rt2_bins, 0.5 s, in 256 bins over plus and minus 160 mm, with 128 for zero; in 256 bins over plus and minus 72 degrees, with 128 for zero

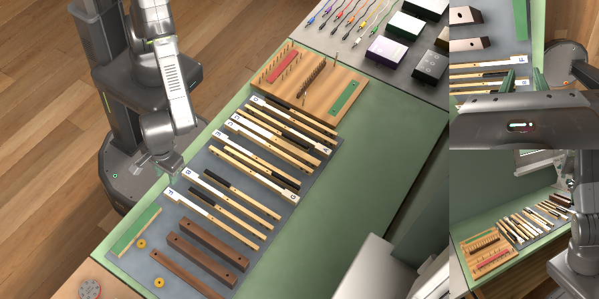R 377 -311 113, 0 1 -100, -100 0 0, 38. Base. Camera 918 -766 1258, -33 45 -83, 81 59 -1

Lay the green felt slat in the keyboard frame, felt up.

0 127 41 127 128 128 128 166 128 128 128
